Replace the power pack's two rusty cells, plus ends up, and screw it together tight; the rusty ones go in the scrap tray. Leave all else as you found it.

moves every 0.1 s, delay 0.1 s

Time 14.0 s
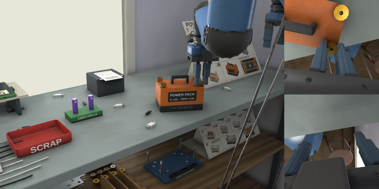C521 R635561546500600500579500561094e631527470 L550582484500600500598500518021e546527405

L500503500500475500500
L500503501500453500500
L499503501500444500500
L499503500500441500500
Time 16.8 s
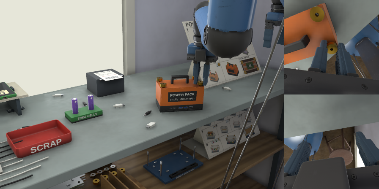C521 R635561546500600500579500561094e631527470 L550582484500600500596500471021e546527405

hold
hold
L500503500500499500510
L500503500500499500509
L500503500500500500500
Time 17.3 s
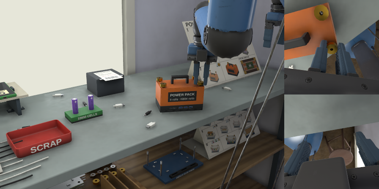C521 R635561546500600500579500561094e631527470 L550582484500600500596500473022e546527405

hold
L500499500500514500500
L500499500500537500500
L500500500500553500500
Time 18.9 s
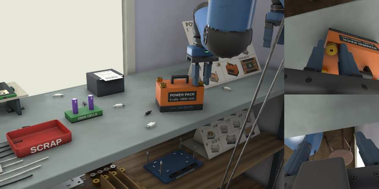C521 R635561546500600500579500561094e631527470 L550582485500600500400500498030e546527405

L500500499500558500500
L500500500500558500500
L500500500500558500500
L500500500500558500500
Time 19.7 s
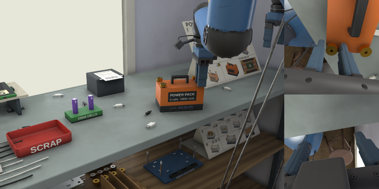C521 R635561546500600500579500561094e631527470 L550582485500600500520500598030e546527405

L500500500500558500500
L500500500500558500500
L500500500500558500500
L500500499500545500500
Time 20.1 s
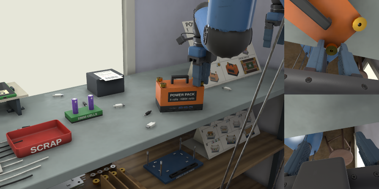C521 R635561546500600500579500561094e631527470 L550582485500600500589500546030e546527405

L500500499500521500500
hold
hold
L500499500500500500482
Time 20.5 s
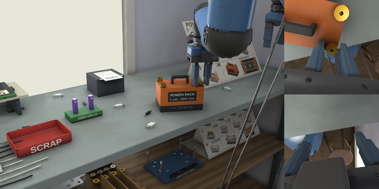C521 R635561546500600500579500561094e631527470 L550583484500600500598500518030e546527405

hold
hold
L500500500
L500500500500496500500
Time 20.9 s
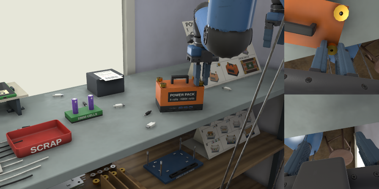C521 R635561546500600500579500561094e631527470 L550582484500600500598500518020e546527405

L500500500500475500500
L500500500500453500492
L500500500500444500500
L500500500500442500500
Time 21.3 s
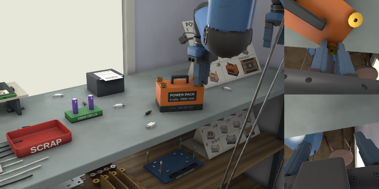C521 R635561546500600500579500561094e631527470 L550582484500600500571500570020e546527405

L500500500500442500500
L500500500500442500500
L499500500500442500500
L499500500500441501500
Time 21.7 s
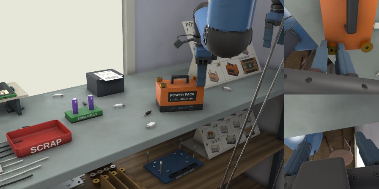C521 R635561546500600500579500561094e631527470 L550582485501600500490500600020e546527405

L499500500500441501500
L500500500500442500500
L500500500500442500500
L500500500500442500500
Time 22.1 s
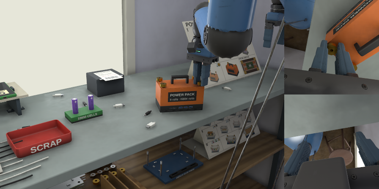C521 R635561546500600500579500561094e631527470 L550582485500600500416500554020e546527405

L500500500500442500500
L500500500500442500500
L500500500500442501500
L500500500500442501500
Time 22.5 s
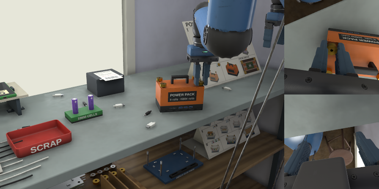C521 R635561546500600500579500561094e631527470 L550582485500600500405500468020e546527405

L500500500500441500500
L500500500500441500500
L500500500500442500500
L500500500500442500500
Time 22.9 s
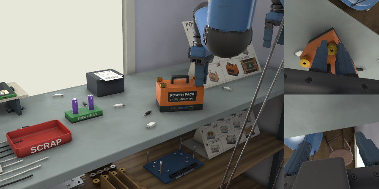C521 R635561546500600500579500561094e631527470 L550582485500600500466500406020e546527405

L500500500500442500500
L500500500500442500500
L500500500500442500500
L500500500500442500500
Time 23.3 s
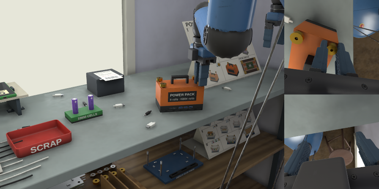C521 R635561546500600500579500561094e631527470 L550582484500600500552500415020e546527405

L500500500500442500500
L500500500500446500500
L500500500500466500500
hold
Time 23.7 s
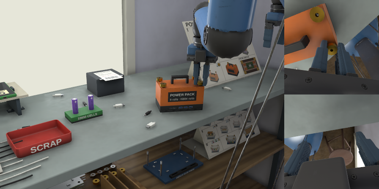C521 R635561546500600500579500561094e631527470 L550582484500600500596500472020e546527405

hold
hold
L500500500500500500511
hold
hold
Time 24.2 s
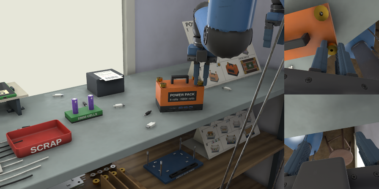C521 R635561546500600500579500561094e631527470 L550582484500600500596500473028e546527405

hold
L500500500500513500500
L500500500500537500500
L500499500500553500500
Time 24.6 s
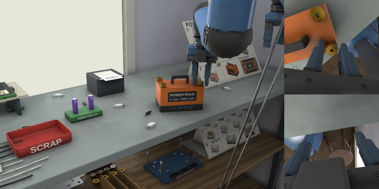C521 R635561546500600500579500561094e631527470 L550582485500600500586500448031e546527405

L500499500500557500500
L500500500500558500500
L500500500500558500500
L500500500500558500500
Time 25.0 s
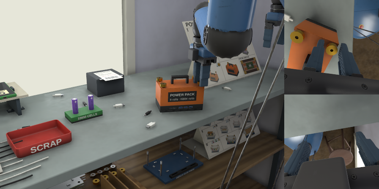C521 R635561546500600500579500561094e631527470 L550582485500600500514500401031e546527405

L500500500500559500500
L500500499500558500500
L500500499500558500500
L500500500500558500500
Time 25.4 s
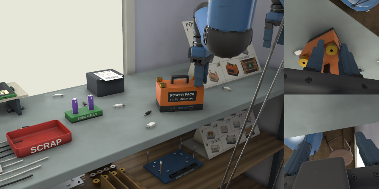C521 R635561546500600500579500561094e631527470 L550582484500600500431500428031e546527405

L500499500500558500500
L500499500500558500500
L500500500500558500500
L500500500500558500500
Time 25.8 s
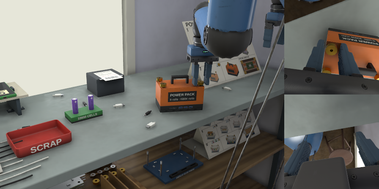C521 R635561546500600500579500561094e631527470 L550582484500600500400500508031e546527405

L500500500500558500500
L500500500500558500500
L500500500500558500500
L500499500500559500500
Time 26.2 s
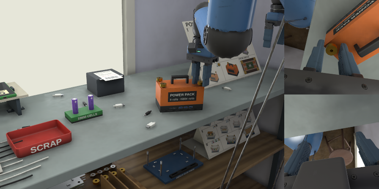C521 R635561546500600500579500561094e631527470 L550582485500600500444500583031e546527405

L500499500500558500500
L500500500500558500500
L500500499500558500500
L500500499500558500500
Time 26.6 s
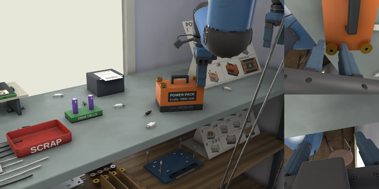C521 R635561546500600500579500561094e631527470 L550582485500600500530500595031e546527405

L500500500500558500500
L500500500500558500500
L500500500500558500500
L500500500500545500500
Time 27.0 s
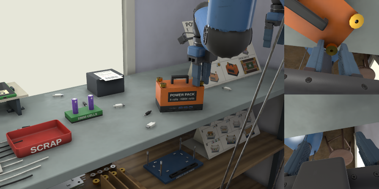C521 R635561546500600500579500561094e631527470 L550582484500600500593500536031e546527405

L500499500500522500500
hold
hold
hold
L500500500500499500482
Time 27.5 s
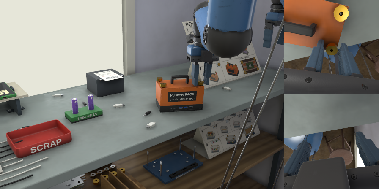C521 R635561546500600500579500561094e631527470 L550582485500600500598500518031e546527405

hold
hold
hold
hold
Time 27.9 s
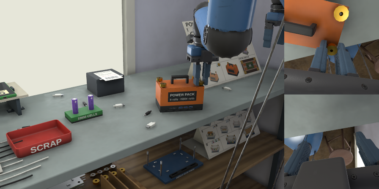C521 R635561546500600500579500561094e631527470 L550582485500600500598500518021e546527405

hold
L500500499500487500500
L500500499500463500500
L500500499500447500500
L501500499500443500500
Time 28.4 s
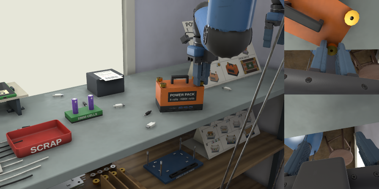C521 R635561547500600500579500561094e631527470 L550582485500600500578500562021e546527405

L501500499500442500500
L501500499500442500500
L501500499500442500500
L501500499500442501500
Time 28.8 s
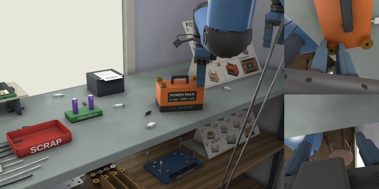C521 R635561546500600500579500561094e631527470 L550582484500600500501500600021e546527405

L501500499500442501500
L501500499500442500500
L501500499500442500500
L501500500500442500500
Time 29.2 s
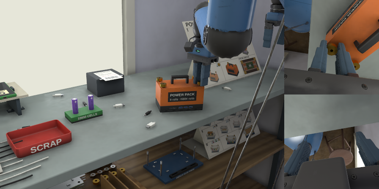C521 R635561546500600500579500561094e631527470 L550582484500600500423500563021e546527405

L501500500500442500500
L500500500500442500500
L500500500500441500500
L500500500500441500500
